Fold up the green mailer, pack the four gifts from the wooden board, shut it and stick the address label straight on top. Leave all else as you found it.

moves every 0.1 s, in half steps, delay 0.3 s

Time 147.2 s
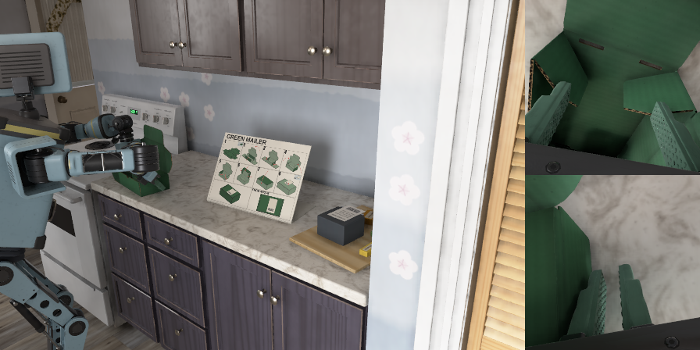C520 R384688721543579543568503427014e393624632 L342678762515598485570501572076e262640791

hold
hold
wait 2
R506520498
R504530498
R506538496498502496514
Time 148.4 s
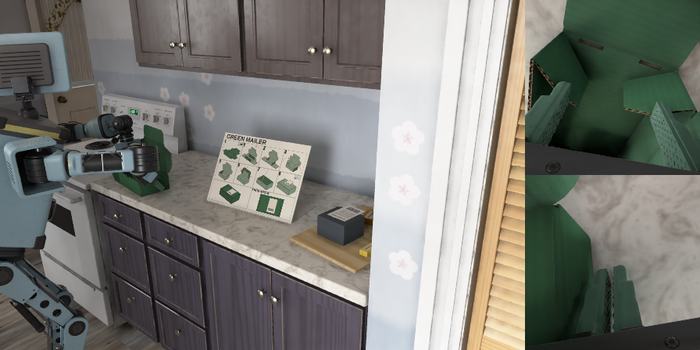C520 R383689722542580544568504427012e393624632 L342678762515598485570501572076e262640791

hold
L500476500500514498500
L502446496502530492500
L512446491505546480500
L521468485503560468460
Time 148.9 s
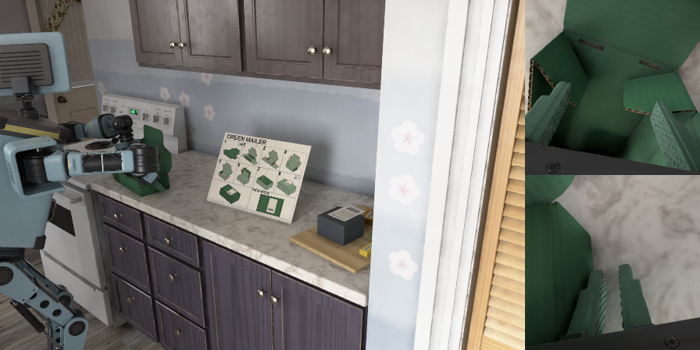C520 R383690722540581544568506427014e393625631 L342678762515598485570501572076e262640791

L527480483504570462460
L531484479506574458460
L539492472508574454460
L550502464508570450460
L564508455510566446500
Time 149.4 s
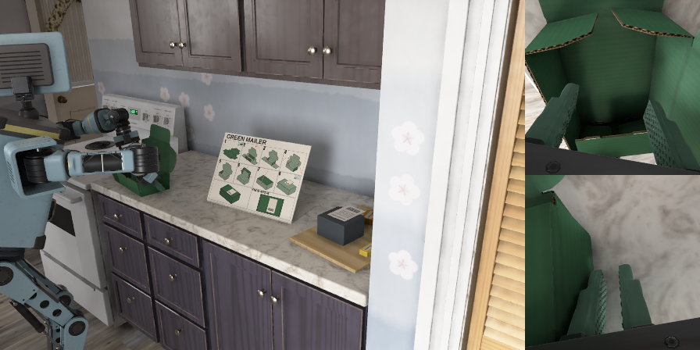C520 R383690722540581544568506427014e393625631 L346668758527594478593481532055e260638792

L574512447513564443500
L579514445513564441500
L572514449513558445500
L545510468508536466500
L518506491503512488500
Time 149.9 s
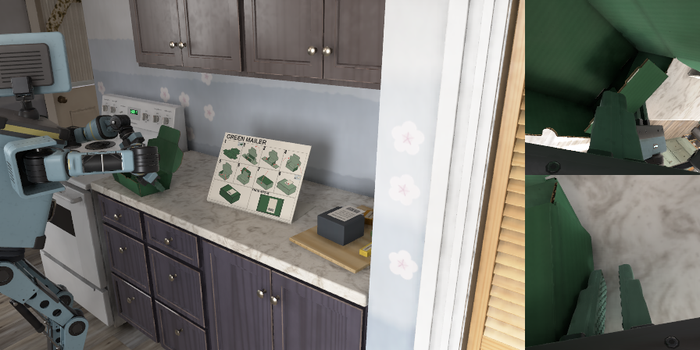C520 R383690722540581544568506427014e393625631 L360668747548578460573439470000e262647789

L504502502
hold
hold
L504524500
L504546498498500498500
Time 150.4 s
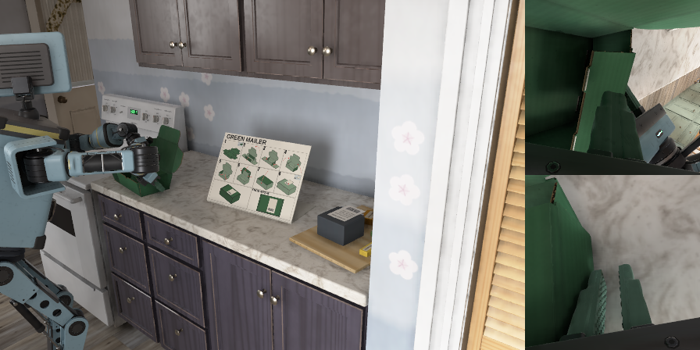C520 R383690722540581544568506427014e393625631 L369670739555567449543426449000e267653784

L504554496494500496500
L506552496492500494500
L512560491492500496500
L519572483492500498500
L529584473
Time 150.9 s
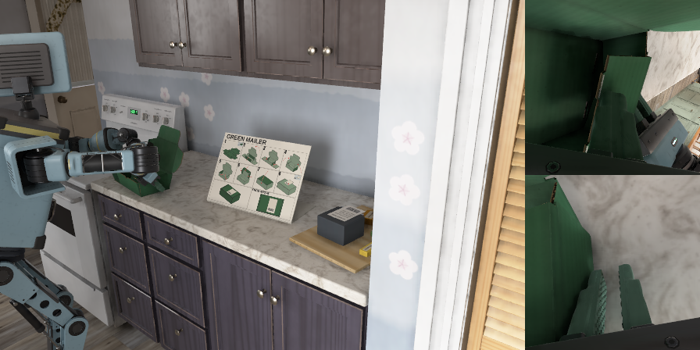C520 R383690722540581544568505427014e393625631 L370676739556564448541424450000e265657783

R508538498495500488500 L538592462500500508500
R510506504500500502500 L510506504500500502510 B500500500
L500504508502500504505
hold
hold
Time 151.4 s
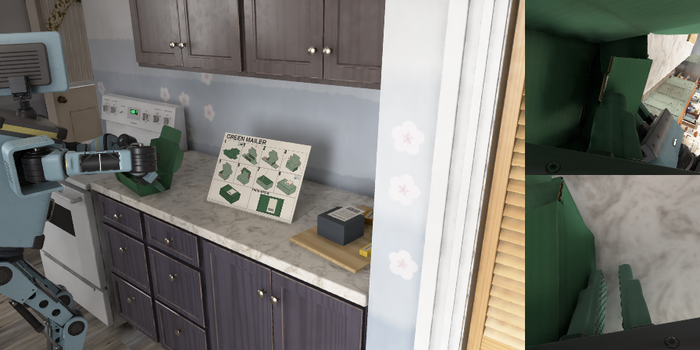C520 R383690721540580544568505427013e393625631 L371678737562555443534416457000e264662781

hold
L500506496
hold
hold
L500500500500500500500
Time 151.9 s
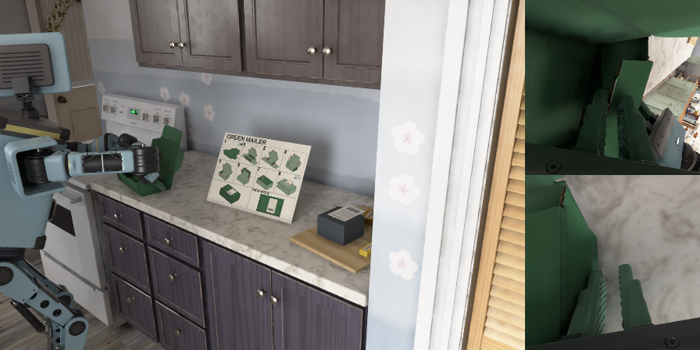C520 R384689722538581545568508427014e393624630 L371678739561555444535417457011e263662782

hold
hold
hold
R504518498496504494500 L500508500502502502510
R504522498496508490500 L500506500504502502506
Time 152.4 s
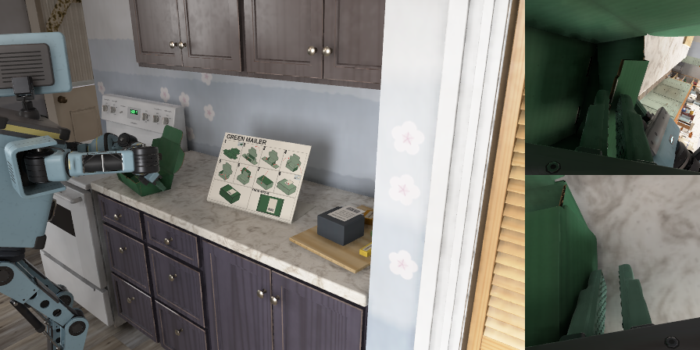C520 R384689722539581545568507427014e393624630 L371677739562554443535416459009e262662782

R504528498494510490500 L492500506506502502500
R504532498492510490500 L483490513
R504534498494508490500 L479484519
L481482521
R506532498 L489490514
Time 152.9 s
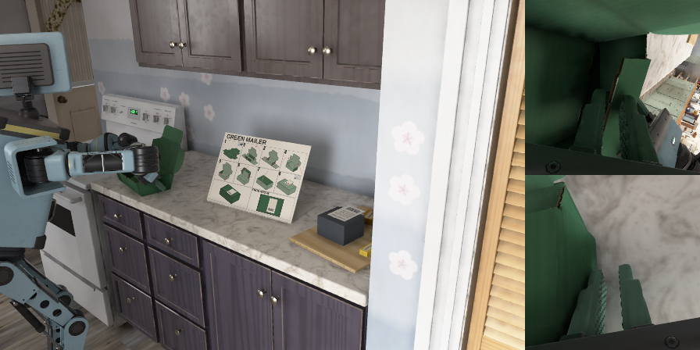C520 R384689722542580543566506425014e393625632 L371677739561556444536417456015e262661782

R506532498493504488500 L498498506
hold
L502502504500500500486
hold
hold
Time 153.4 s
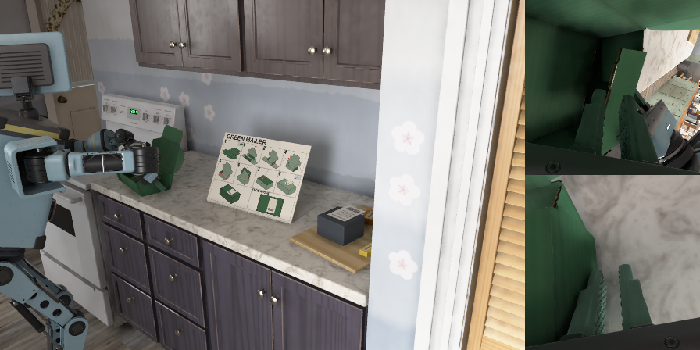C520 R384689722542580543565507424014e393625632 L366673742561556444536418456015e259660785

hold
L504500500
L515496489504502506500
L525490475508506510500
L531488469509506512500
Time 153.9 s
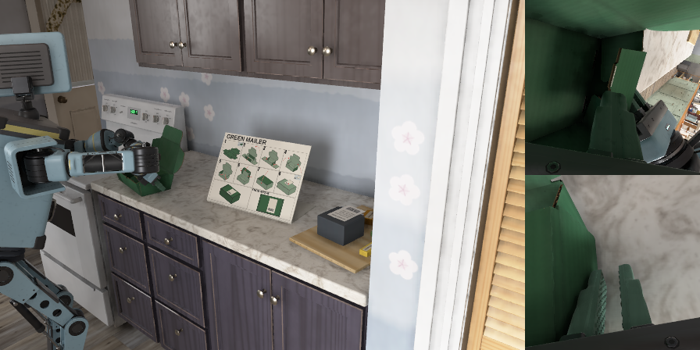C520 R384689722542580542565506424014e393625633 L366673742561556444536418456000e259660785

L529492471509506512500
L523504477510506508500
L517516487506502506500
L508516494
R508530496 L504506500500500500500
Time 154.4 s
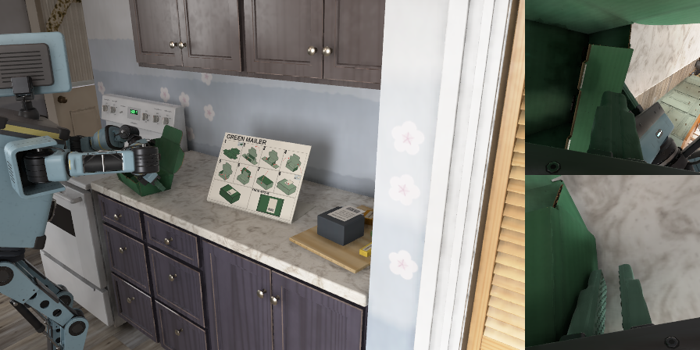C520 R384689722542580542565506424014e393625633 L372671736553565446540424449000e270654782

hold
hold
hold
hold
L502502504
hold
